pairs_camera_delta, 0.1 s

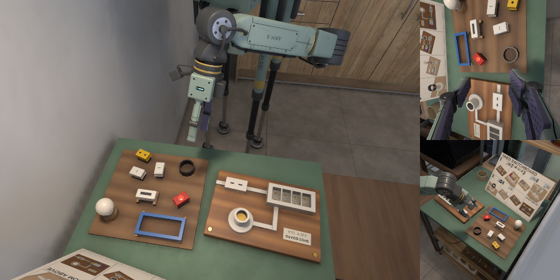R -35 -28 636, -19 85 49, 22 -45 86, 60. Base. Camera 1476, -1 -60 -80

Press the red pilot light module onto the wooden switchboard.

position x=-21 y=+52 z=+18 rotation rx=-5.8 ry=+16.8 rz=+6.3 grip=-7 | base forward=+0 left=+0 turn_left=+0.0
